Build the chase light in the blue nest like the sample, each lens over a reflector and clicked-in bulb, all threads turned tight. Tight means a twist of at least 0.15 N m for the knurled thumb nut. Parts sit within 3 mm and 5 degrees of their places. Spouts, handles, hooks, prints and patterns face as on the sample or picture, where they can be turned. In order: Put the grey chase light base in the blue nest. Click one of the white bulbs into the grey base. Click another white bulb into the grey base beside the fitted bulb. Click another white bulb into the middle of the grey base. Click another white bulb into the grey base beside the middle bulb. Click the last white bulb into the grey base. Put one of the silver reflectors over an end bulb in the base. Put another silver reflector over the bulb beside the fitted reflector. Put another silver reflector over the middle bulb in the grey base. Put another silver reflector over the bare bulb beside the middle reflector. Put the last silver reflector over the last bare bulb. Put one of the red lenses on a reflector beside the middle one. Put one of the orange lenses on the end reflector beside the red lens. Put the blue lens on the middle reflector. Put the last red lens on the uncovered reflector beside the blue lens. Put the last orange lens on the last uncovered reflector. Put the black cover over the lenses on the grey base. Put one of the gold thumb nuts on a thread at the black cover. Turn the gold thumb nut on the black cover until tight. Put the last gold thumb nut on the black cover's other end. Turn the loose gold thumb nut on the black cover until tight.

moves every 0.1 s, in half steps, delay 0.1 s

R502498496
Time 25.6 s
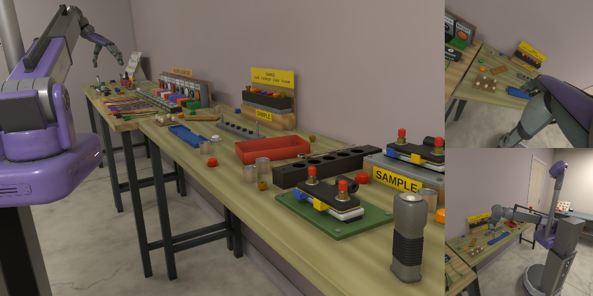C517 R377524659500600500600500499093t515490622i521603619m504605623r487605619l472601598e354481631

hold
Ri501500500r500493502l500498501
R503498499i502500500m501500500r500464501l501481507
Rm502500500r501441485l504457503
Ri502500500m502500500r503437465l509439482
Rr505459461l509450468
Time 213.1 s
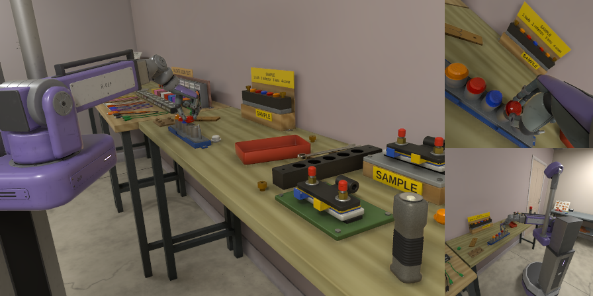C517 R463576601500600500591500541023t515528622i524566623m507566623r492529564l483531556e430527563

hold
R501500496
R503504497
R505508497
R503510497
R501508498
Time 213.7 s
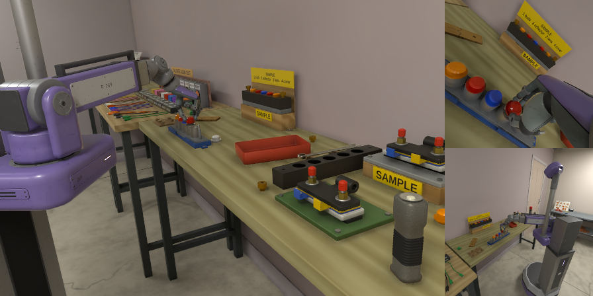C517 R464578601500600500591500541023t515528622i524566623m507566623r492529564l483531556e430529563

R501508498
R501508498
R501508498
R501506498
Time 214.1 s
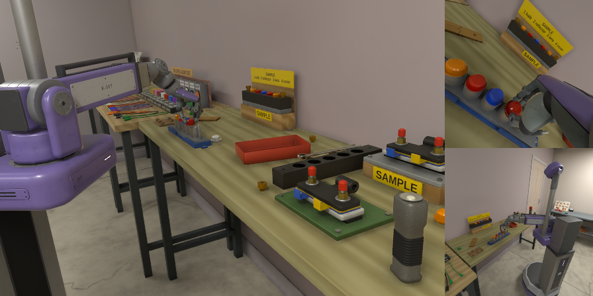C517 R464580601500600500591500541023t515528622i524566623m507566623r492529564l483531556e430530563

hold
hold
R501498498
hold
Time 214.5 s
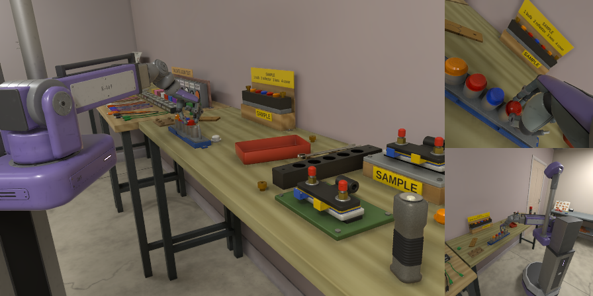C517 R464580601500600500591500541023t515528622i524566623m507566623r492529564l483531556e430531563

hold
hold
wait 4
R499498498
hold
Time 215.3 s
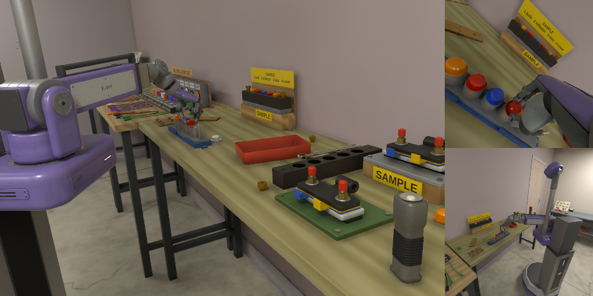C517 R464580601500600500591500541023t515528622i524566623m507566623r492529564l483531556e430530563

Rt502516495i499490498m499491497r500500499
Rt500506499i500497500m500497499r500500499
R499496498t500499500i500501500m500501500r499500500
Rr499500500
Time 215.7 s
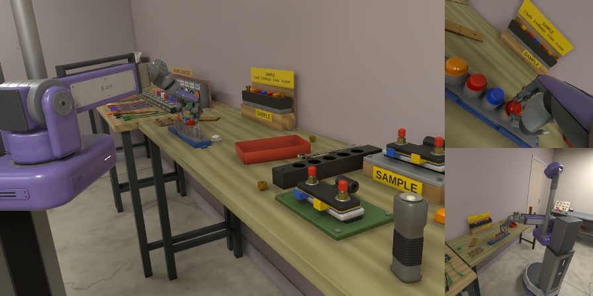C517 R464580601500600500591500541025t515527622i524567623m507567623r492529564l483531556e430530563

Rt500499500i499501500m500501500r500500499
Rm500501500r500500499
Rt500497500i500504500m500503500
Rt500496500i500506500m500504500
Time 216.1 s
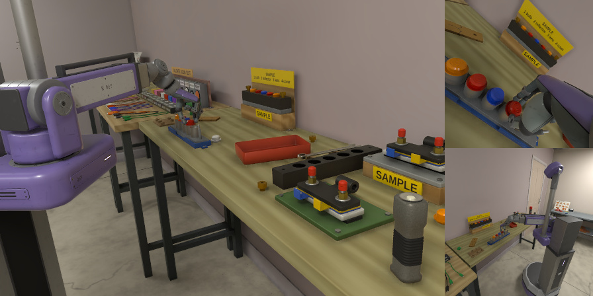C517 R464580601500600500591500541028t515525622i524569624m507568623r492528564l483531556e430530563

Rt500500499i500501500m500501500r500500501l500500501
R501486498t500499500i500501499m500501500r500501505l500499505
R503464497t500497500i500502499m500504500r500501506l500500509
R520454481t500494500i500506499m500507499l500501510
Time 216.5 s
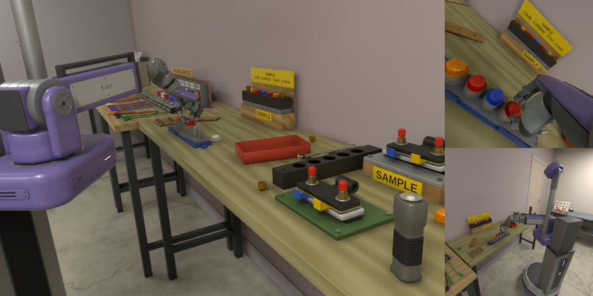C517 R464577601500600500591500541033t515523622i524571623m507571623r492529568l482530560e430528563

R544456454r499502508l500501506
R566472433500502500500m500503500r499502507
R577488424r500500504l500501502
R580502420500502500500r500501503l500501505
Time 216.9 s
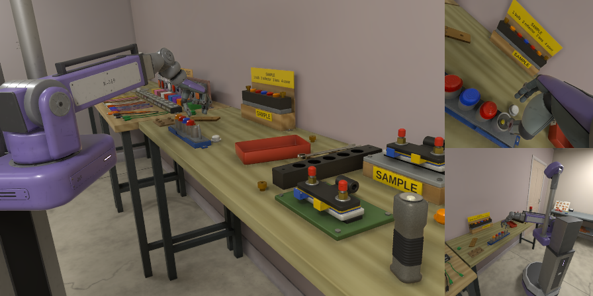C517 R476571590500600500591500540044t515518622i524577623m507577623r491531576l482532566e439523553

R580504418501504498500
R579504418
R577504417
R579506418498502499500
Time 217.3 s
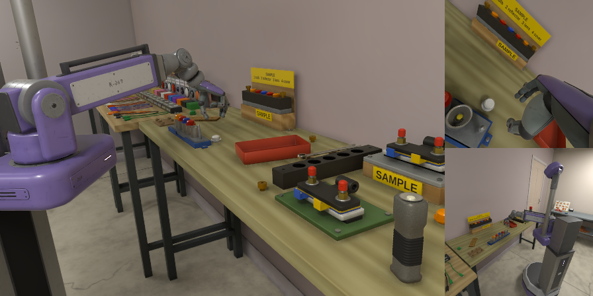C517 R492572573500600501592500539044t515518622i524577623m507577623r491532578l482532570e452524539

R577506417498504499500
R577506415
R573504416
R573504416501502498500
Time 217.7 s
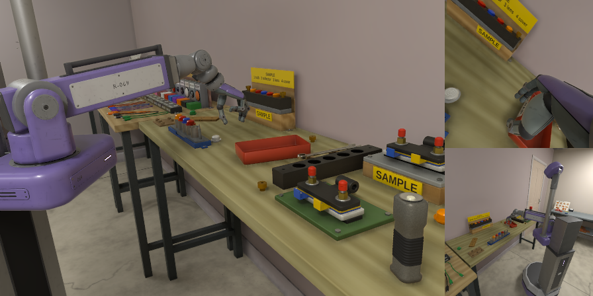C517 R508574556500600500593500538044t515518622i524577623m507577623r491532578l482532570e464525526

R573504414501504498500
R572506412
R572504412498504499500
R570504411
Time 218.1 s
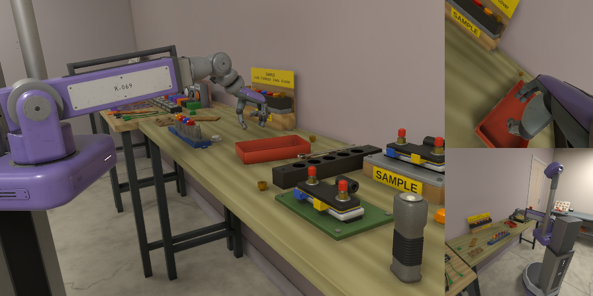C517 R524575538500600501593500536044t515518622i524577623m507577623r491532578l482532570e477526512

R569504413
R568506413501502498500
R568506411501504498500
R566504410
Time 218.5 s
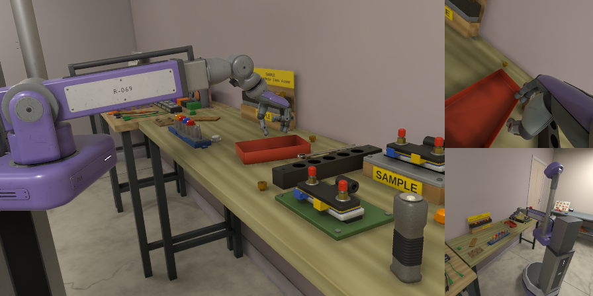C517 R539576520500600501594500534044t515518622i524577623m507577623r491532578l482532571e490528499

R564504410498504499500
R564504410
R565504408
R563504407500502500500
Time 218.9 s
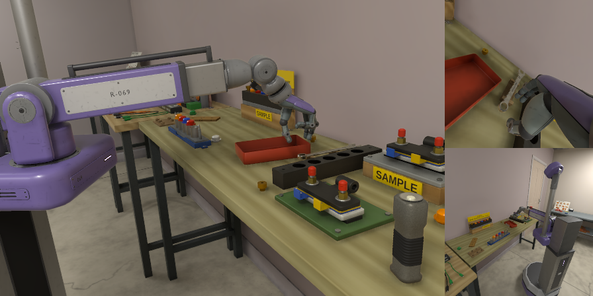C517 R553578501500600500595500533044t515518622i524577623m507577623r491532578l482532571e503528484

R561506407501504498500
R559506406
R559504404498502499500
R557504406498504499500
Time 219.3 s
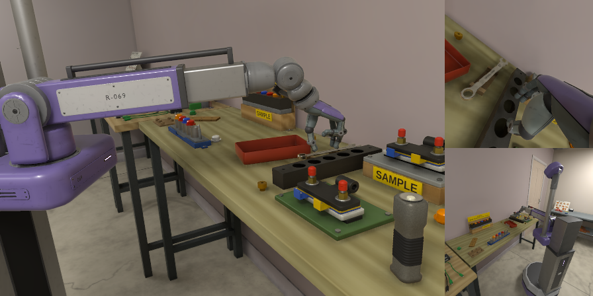C517 R566579481500600500595500531044t515518622i524577623m507577623r491532578l482532571e515530468

R557506406
R555506405
R556504403500502500500
R554504401500504500500
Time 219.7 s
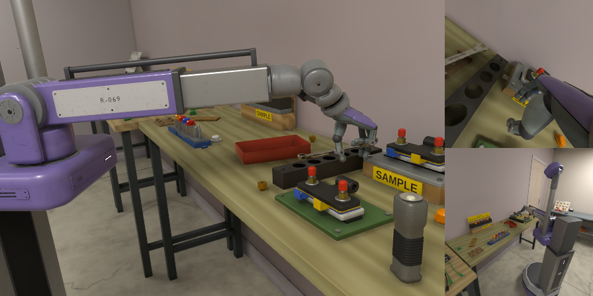C517 R578581462500600500596500529044t515518622i524577623m507577623r491532578l482532571e528531452

R554504401
R552504402499502498500
R550504400499504498500
R548504401
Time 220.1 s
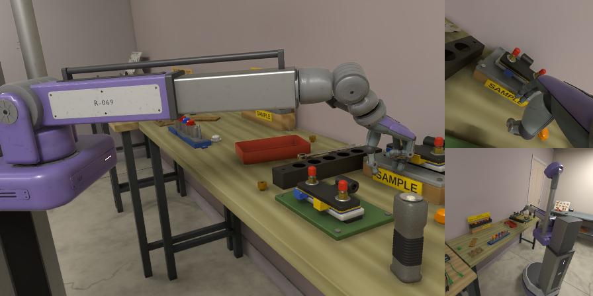C517 R589582441500600500596500527044t515518622i524577623m507577623r491532578l482532571e539532435

R548504401500504500500
R545506404
R542508406
R533510424499502498500
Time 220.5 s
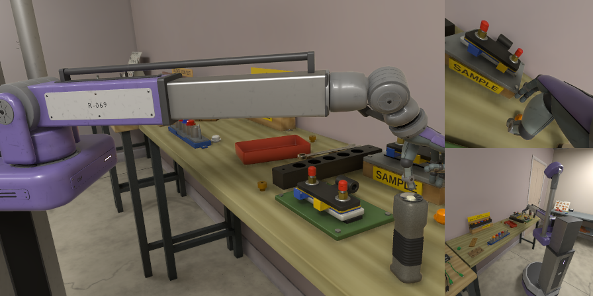C517 R599584421499600501597500526044t515518622i524577623m507577623r491532578l482532571e550533417

R522512450
R511508474
hold
R499498498
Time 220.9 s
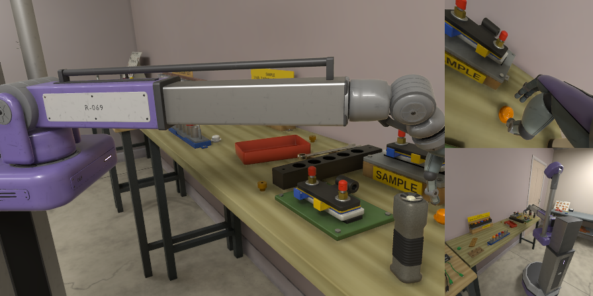C517 R603586414500600500597500525044t515518622i524577623m507577623r491532578l482532571e553535411

hold
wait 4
R495496503
hold
hold
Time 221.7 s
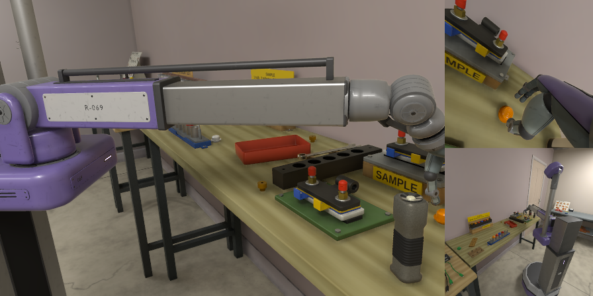C517 R603586414501600500597499525044t515518622i524577623m507577623r491532578l482532571e552535412

hold
R496508499
R494520498
R496532499
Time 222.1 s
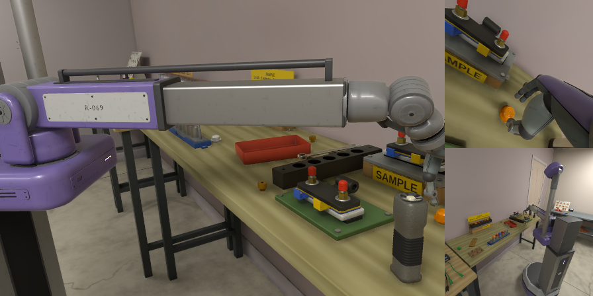C517 R602588414500600500597500525044t515518622i524577623m507577623r491532578l482532571e552537411

R498538499t500501500i500499500m500497499
R498530501t500505500i500495500m500494499
R498516501t500508500i500492500m500491500
R498504499t500511500i500489500m500489500
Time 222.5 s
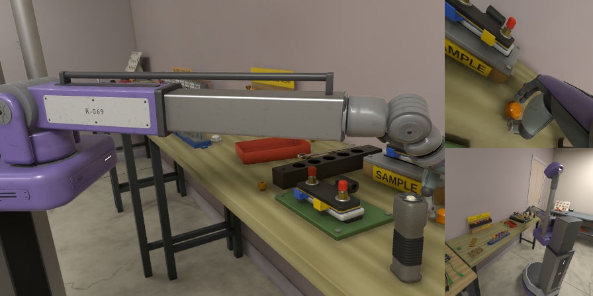C517 R602594414500600500597500525035t515522622i524573623m507572622r491532578l482532571e552543412

Rt500510500i500490500m500494500
Rt500503500i500497500m500496500
Rt500500499m500499500
Rt501508497i499497499m499494498r500499498l501500499
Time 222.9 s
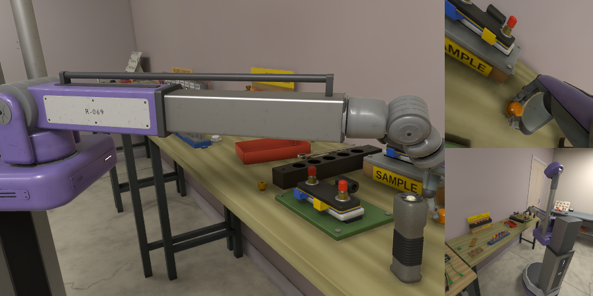C517 R602595414500600500597500525026t515526622i524567623m507567623r491532578l482532571e552543411

Rt502517494i499492498m499490496r500499496l501499496
R498494499t502523492i499489497m499488495l502499496
R498476499t502521493r500499496l502499496
R494454500r500499496l502500496
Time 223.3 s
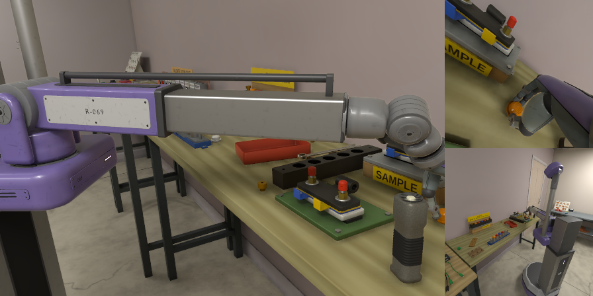C517 R602593414500600500597500525023t515528621i524565622m506566623r492531575l483531566e552542411

R469436506m500488496r500499496l501499496
R442432515r500499496l501499496
R415452524r500499496l501499496
R403478536
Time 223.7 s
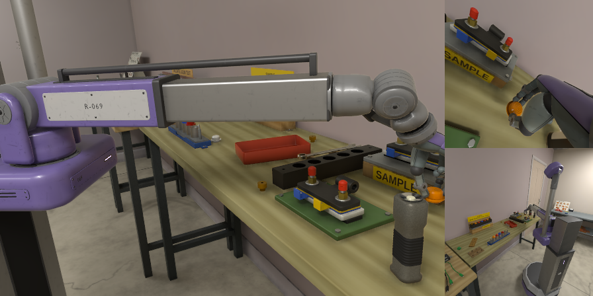C517 R592581417501600500597499525023t515528621i524565622m506566623r492529571l484530561e542531415

R411492561501500502500r500499496l500500498
R431496585
R459496603m499488495r500499496l500501499
R478494610
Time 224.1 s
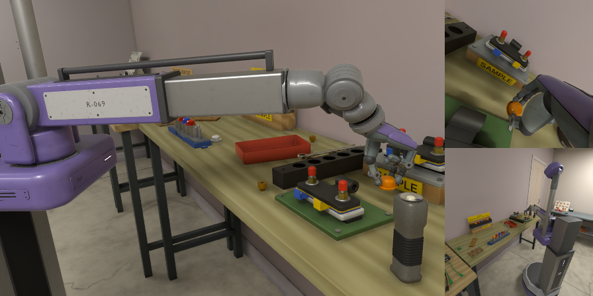C517 R578581433500600500597500525023t515528621i524565622m506566623r492528568l483530559e527531429

R486494612r500500496l500501499
R486496612500500500500
R484496612
R482494611
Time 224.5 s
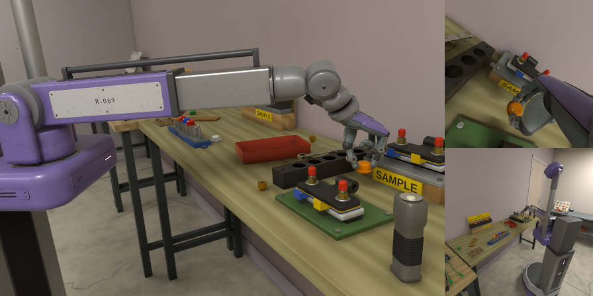C517 R575580457500600500597500524023t515528621i524565622m506566623r492528565l483531557e524530450

R476494612
R472494609
R468494609
R466494609
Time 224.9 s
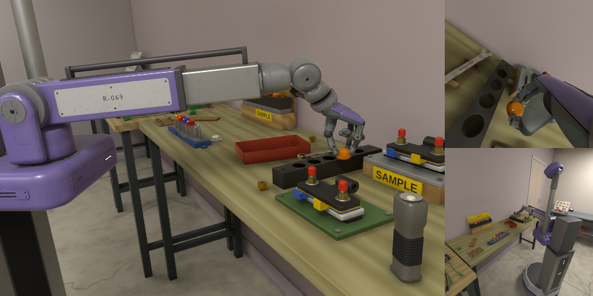C517 R570579481500600500597500524023t515528621i524565622m506566623r492528565l483531557e518529469

R463494606
R459494605
R452494605
R452494601
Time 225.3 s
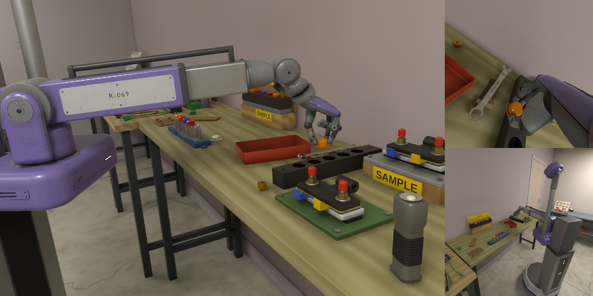C517 R561578503500600500597500524023t515528621i524565622m506566623r492528565l483531557e511529488

R448494600
R444494599
R438494597
R437494595t501521493r500501498l501500500
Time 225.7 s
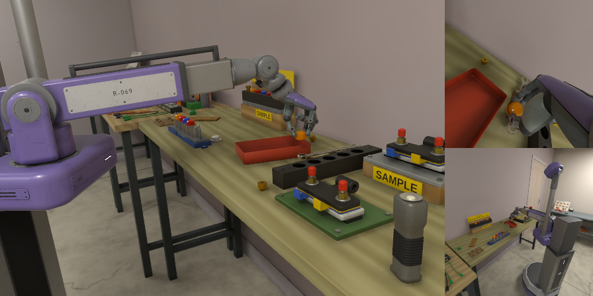C517 R550578524500600500597500524023t515528621i524565622m506566623r492528565l483531557e500528506

R436494590
R431494591
R426494588
R423494585
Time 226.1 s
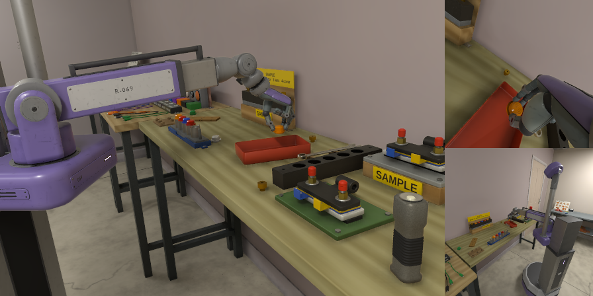C517 R536577544500600500597500524023t515528621i524564622m506566623r492529564l483531556e488528521

R420494582
R418494579
R415494576
R414494572
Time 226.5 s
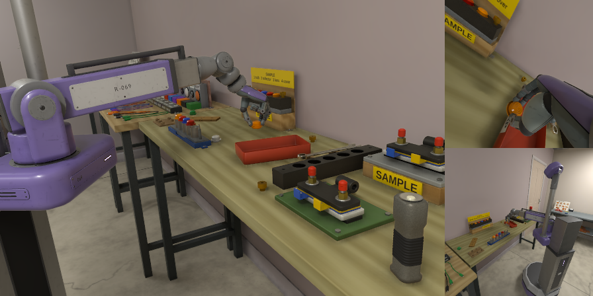C517 R519576560500600500597500524023t515528621i524564622m506566623r492529564l483531556e473527534

R410494571
R407496568
R404496561
R402494556
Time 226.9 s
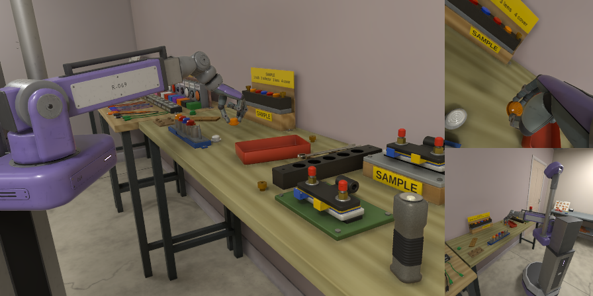C517 R500575575500600500597500524023t515528621i524564622m506566623r492529564l483531556e457527545

R400494555
R401494552
R403496544
R408498539
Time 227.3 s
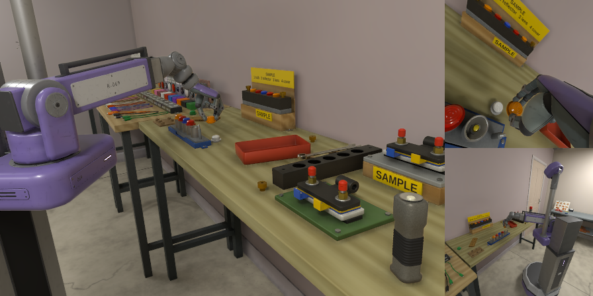C517 R477574587501600500597499524023t515528621i524564622m506566623r492529564l483531556e440526554

R432504527
R455508519
R479508507
hold
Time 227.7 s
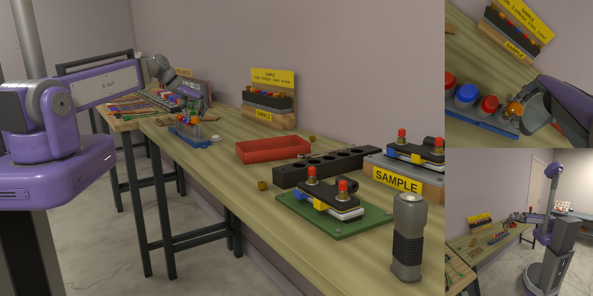C517 R468576591500600500597500525023t515528621i524564622m506566623r492529564l483531556e431527557

hold
R501498498
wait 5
R503500497
hold
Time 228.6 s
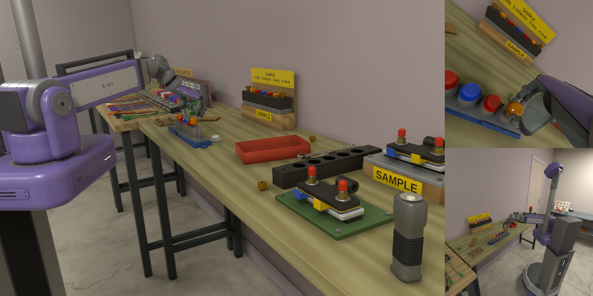C517 R469576591500600500597500525023t515528621i524564622m506566623r492529564l483531556e432527557

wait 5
R501500498
R500504500
R498508499
R499510498
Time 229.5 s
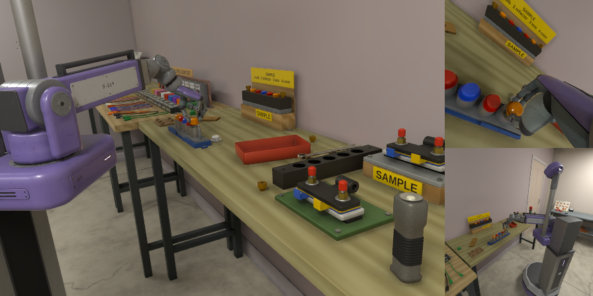C517 R469577591500600500597500525023t515528621i524564622m506566623r492529564l483531556e432528557

R501510498
R501510498
R501508498
R501506498
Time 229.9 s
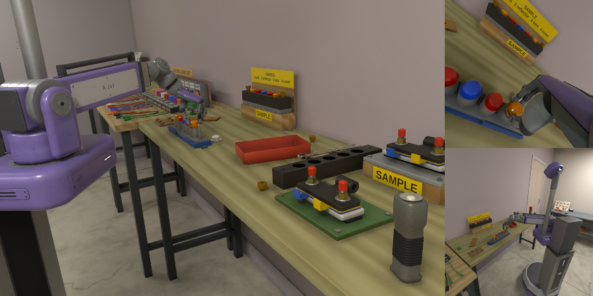C517 R469579591500600500597500525023t515528621i524564622m506566623r492529564l483531556e432530557

R501506498
Ri498490498m500487495
hold
hold
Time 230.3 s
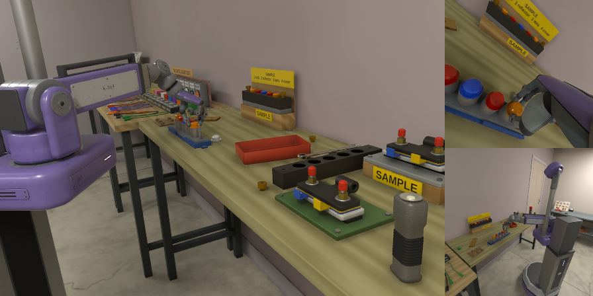C517 R469580591500600500597500525023t515528621i524564622m506566623r492529564l483531556e432531557

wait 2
Rt501513496i499494498m500492497
R501498498t500502500i500499500m500499500r500500499
Rt500499500i500501500m500501500r500500501
Rr499500500
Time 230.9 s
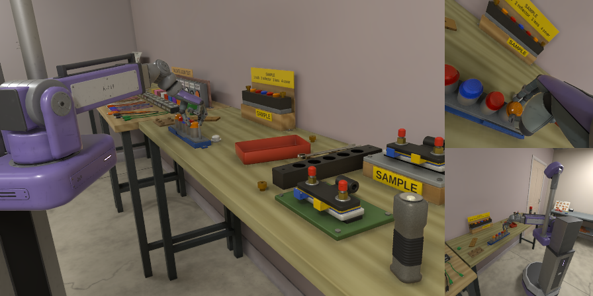C517 R469580591500600500597500525025t514526622i524565623m506567623r492529565l483531556e432531557

R499498498t500500499i500501500m500501500r500500499
Rt500499500i500501500m500501500r500500499
Rt500497500i500504500m500504500
R501498498t500497500i500503500
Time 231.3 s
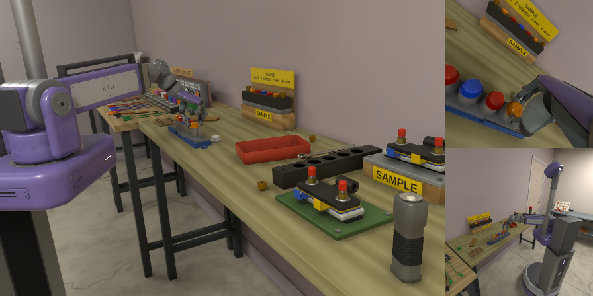C517 R469580591500600500597500525028t514525622i524567623m506568623r492529565l483531557e432531557

R501486498i500504500m500504500r500500502l500500502
R503466497t500495500i500506500m500506500r499501507l499500505
R515454481500502500500t501493500i500509500m500508500r499501505l499501510
R539456455500506500500t501490500i500511500m500510500l499501507
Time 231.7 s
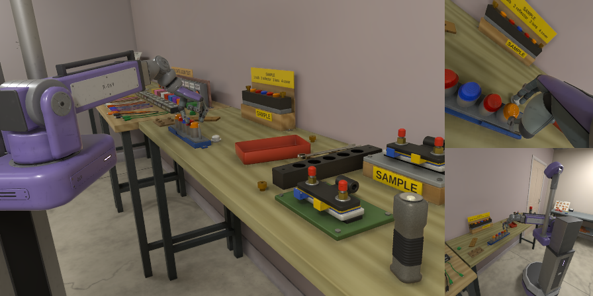C517 R470575589500600500597500524040t514520622i524574623m506575623r492529570l482531561e433526556

R562470434500514500500t500489500i500512500m500511500r500501507l500501505
R574486421500526500500t500489500i500511500m500511500r500501506
R577498417500534500500l500501502
R577502415500536500500r499501503l500501505
